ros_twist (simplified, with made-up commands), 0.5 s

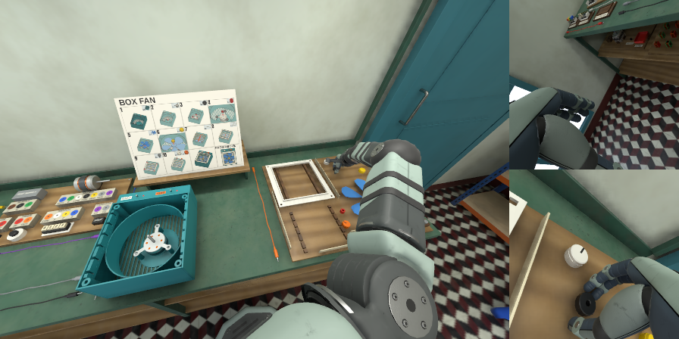R 438 -714 25, 1 0 -100, 65 -76 1, 32, tips 12 17 105, 20 62 106, 5 61 105, -9 34 56. L 141 587 170, 0 0 -100, -63 -78 0, 81, tips 13 10 103, 18 -89 104, 3 -89 105, -11 -90 102. Base. Head -31 46. Camera 121 -42 655, 60 -36 -72, -52 -86 0

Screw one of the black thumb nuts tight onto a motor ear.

right_twist: {linear: {x: 0.000, y: 0.000, z: 0.000}, angular: {x: 0.00, y: 0.00, z: 0.00}}
right_gripper: {position: 0.005}
right_thumb: {thumb_x: 0.000, thumb_y: 0.013, thumb_z: -0.001}
right_index: {index_x: 0.000, index_y: -0.014, index_z: 0.000}
right_middle: {middle_x: 0.000, middle_y: -0.011, middle_z: 0.000}
right_ring: {ring_x: 0.000, ring_y: 0.000, ring_z: -0.002}
left_twist: {linear: {x: 0.000, y: 0.000, z: 0.000}, angular: {x: 0.00, y: 0.00, z: 0.00}}
left_gripper: {position: 0.081}
left_thumb: {thumb_x: 0.000, thumb_y: 0.000, thumb_z: 0.000}
left_index: {index_x: 0.000, index_y: 0.000, index_z: 0.000}
left_middle: {middle_x: 0.000, middle_y: 0.000, middle_z: 0.000}
left_ring: {ring_x: 0.000, ring_y: 0.000, ring_z: 0.000}
cmd_vel: {linear: {x: 0.000, y: 0.000}, angular: {z: 0.000}}
head: {pan: 0.00, tilt: 0.00}
